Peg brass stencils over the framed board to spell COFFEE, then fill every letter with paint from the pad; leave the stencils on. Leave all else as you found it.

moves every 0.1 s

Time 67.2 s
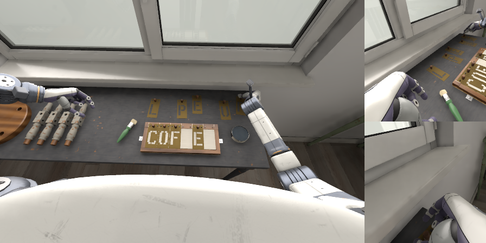C561 R590654386476568569594500533021t515521625i515571625m506544574r490540566l479539560e594618263 L402619334541588476448501415022t515479624i515428625m506457574r490459566l479460559e362547251 E504560

hold
hold
hold
R500500501
hold
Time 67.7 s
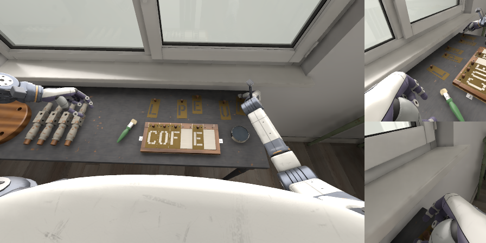C561 R590654386476568569594500533021t515521625i515571625m506544574r490540566l479539560e594618263 L401619334540588476448500415022t515479624i515428625m506457574r490459566l479460559e362547251 E504560

L501501499
hold
hold
hold
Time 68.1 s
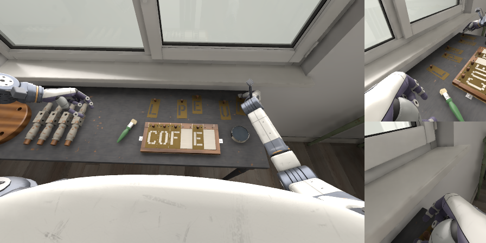C561 R590654386476568569594500533021t515521625i515571625m506544574r490540566l479539560e594618263 L402619333540588476448500415022t515479624i515428625m506457574r490459566l479460559e362546251 E504560

R502508499t500506500i500496500e502499499
R504516498
R504519498t500506500i500496500
R501517499t500505500i500496500
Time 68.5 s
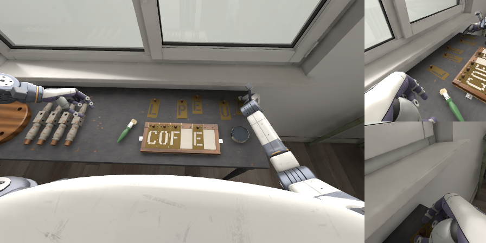C561 R591660385476568569594500533013t515528625i515567625m506544574r490540566l479539560e593618263 L402619333540588476448500415022t515479624i515428625m506457574r490459566l479460559e362546251 E504560

R500510500t500505500i500496500
Rt500505500i500496500
Rt500505500i500496500
Rt499505500i500496500
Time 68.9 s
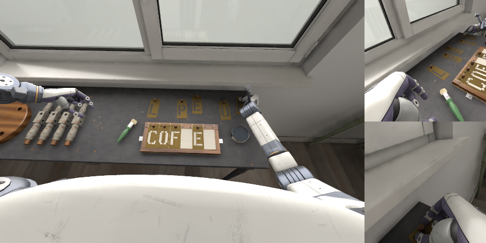C561 R591662385476568569594500533004t515534625i515563625m506544574r490540566l479539560e592619263 L402619333540588476448500415022t515479624i515428625m506457574r490459566l479460559e362546251 E504560

Rt499505500i500496500
Rt500501500i500499500
Rt501506498i501495498m500500499r500500499l500500499
Rt502511496i502490497m500500497r500500497l500500497
Rt501513495i502487496l501500497
Rm500500497r500500497
Rt501512496m500500497r500500497l501501498
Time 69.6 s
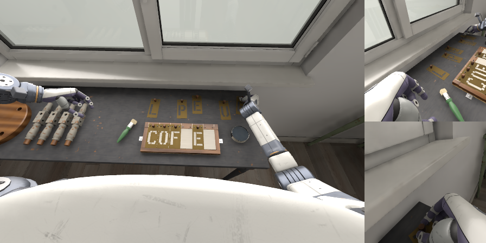C561 R591662385476568569594500533001t515536624i516561625m506544571r490540562l479539557e592619263 L402619333540588476448500415022t515479624i515428625m506457574r490459566l479460559e362546251 E504560

R500499500m500500497l500500498
R500492500t502513496m500500497r500500497l500500498
R500483500m500500497l500500498
R499472499m500500497r500501497l500501498
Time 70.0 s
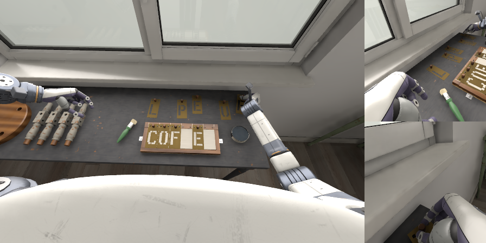C561 R591657385476568569594500533001t515536624i516561625m506544567r490540559l479540554e593618263 L402619333540588476448500415022t515479624i515428625m506457574r490459566l479460559e362546251 E504560

R497466498e512495498
R490465494m500500497r500501498l500501498e510496497
R482469489500499500500e505500494
R471479482500498500500e499505489
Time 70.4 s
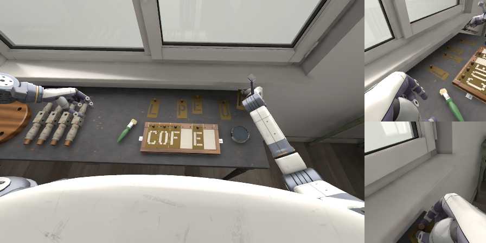C561 R586643382475568569594500534001t515536624i516561625m507544564r490541557l478541552e597617261 L402619333540588476448500415022t515479624i515428625m506457574r490459566l479460559e362546251 E504560

R463489476500497500500m500501499r499501499l500501499e494508486
R457497473e489510484
R457499473500498500500
R457500474500497500500r500502499
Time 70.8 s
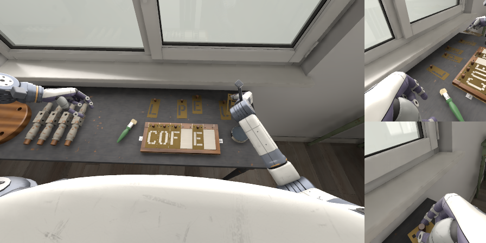C561 R568642371473568568593500537002t515536624i516561625m507545563r490542556l478542551e593621255 L402619333540588476448500415022t515479624i515428625m506457574r490459566l479460559e362546251 E504560

R457500474499497500500
R457501473499497500500e484509487
R456501473499497500500e484508488
R457500473e482508488
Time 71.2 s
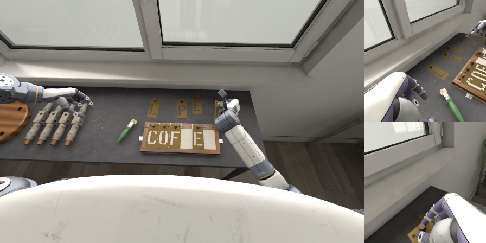C561 R550642359471569566591500541002t515536624i516561625m507545563r490543555l478542551e586625249 L402619333540588476448500415022t515479624i515428625m506457574r490459566l479460559e362546251 E504560

R457500473500498500500
R457500474500497500500
R458500474499497500500
R457501473499497501500e481505491
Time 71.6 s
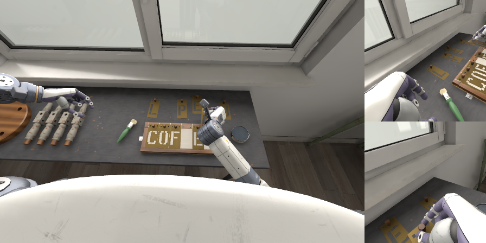C561 R531642348468570564590501544002t515536624i516561625m507545563r490543555l478542551e576629243 L402619333540588476448500415022t515479624i515428625m506457574r490459566l479460559e362546251 E504560

R457500473499497501500e490502500
R458502474499497500500e489502501
R459504475e483503496
R466511479500498500500
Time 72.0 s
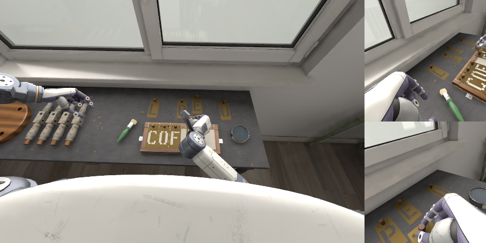C561 R514643337466570563588501547002t515536624i516561625m507545563r490543555l478542551e570630242 L402619333540588476448500415022t515479624i515428625m506457574r490459566l479460559e362546251 E504560

R475517484500498500500
R486520491
R495518497
R499511499
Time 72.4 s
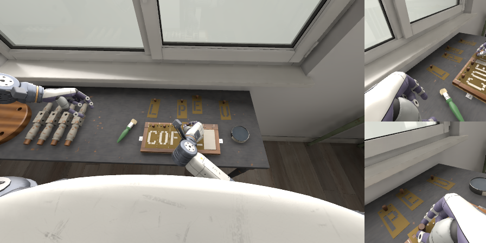C561 R509651333465570562588501548002t515536624i516561625m507545563r490543555l478542551e566630239 L402619333540588476448500415022t515479624i515428625m506457574r490459566l479460559e362546251 E504560

hold
hold
hold
R500501501499499500500
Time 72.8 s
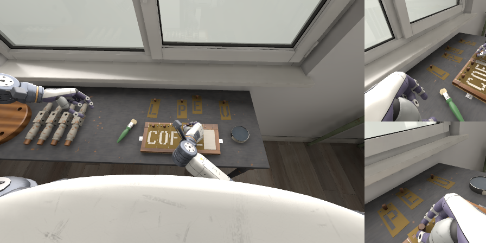C561 R509651333465570562588501548002t515536624i516561625m507545563r490543555l478542551e566631239 L402620333540588476448500415022t515479624i515428625m506457574r490459566l479460559e362546251 E504560

R499503501497498499500
R499504501496497497500
R499503501496496497500
R499504501497497498500
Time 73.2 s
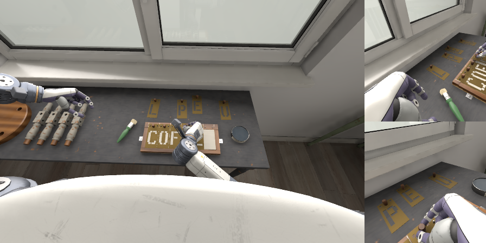C561 R508653333465574557585501552002t515536624i516561625m507545563r490543555l478542551e567630240 L402620333540588476448500415022t515479624i515428625m506457574r490459566l479460559e362546251 E504560

R499505500
R500505500
R500505500
R500505501501500500500e503500502
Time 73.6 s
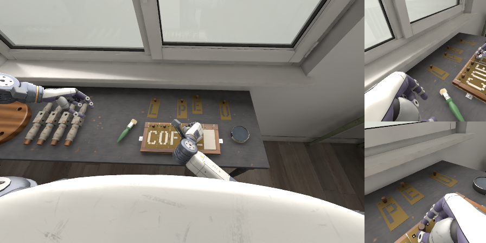C561 R508655334465575556585501552002t515536624i516561625m507545563r490543555l478542551e567630240 L402619333540588476448500415022t515479624i515428625m506457574r490459566l479460559e362546251 E504560

R500505501502500500500
R500504500503500500500
R500502500
hold
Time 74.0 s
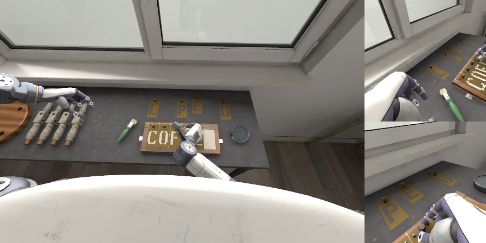C561 R508656334465573559585499552002t515536624i516560625m507545563r490543555l478542551e568630240 L402619333540588476448500415022t515479624i515428625m506457574r490459566l479460559e362546251 E504560

hold
R500500501t501506498i501494498
R500499501t501500500i500500501
Rt500498500i500502500
R500499501t500496500i500504500
R500498501t500488500i499511499m500500502r500499502l500499501
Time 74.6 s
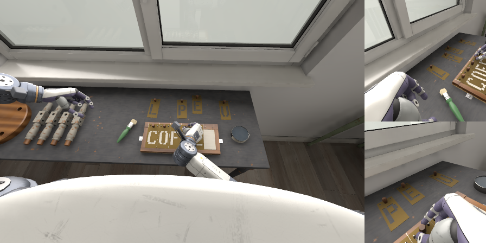C561 R508656334465573559585499552006t515533624i516563625m507545563r490543555l478542551e568630240 L402619333540588476448500415022t515479624i515428625m506457574r490459566l479460559e362546251 E504560

R500497500t500487500m500500504r500496503l501497503
R500493499t500492500i500506500m500500506r500499505l500499503
R501487501m500500506r500499504l500500504
R504477508m500500505r500500506l501499505
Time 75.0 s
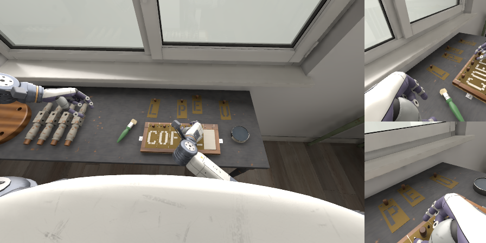C561 R508653334465573559585499552022t515522624i515572625m507545569r490541560l478540554e567630241 L402619333540588476448500415022t515479624i515428625m506457574r490459566l479460559e362546251 E504560

R508471517500499501500m500499505r500499505l501500503e504498516
R513478529501497501500r500500504l500500502e510496523
R518490539501496501500l500500502e514495525
R520498544501496501500e515493526
